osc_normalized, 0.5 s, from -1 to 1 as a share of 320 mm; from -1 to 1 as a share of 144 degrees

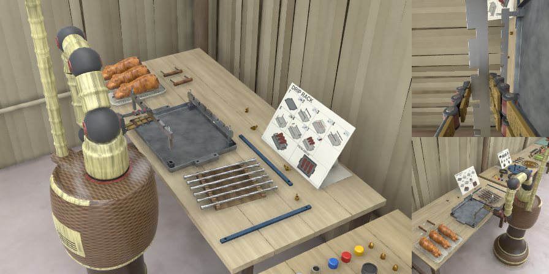R 431 214 183, 95 -31 2, 1 -2 -100, 29. Base. Camera -868 -1259 1462, 61 53 -58, 66 -75 0

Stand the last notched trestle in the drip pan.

[0.009, 0.001, -0.077, 0.000, 0.000, 0.000, 0.72, 0.000, -0.001, 0.000]
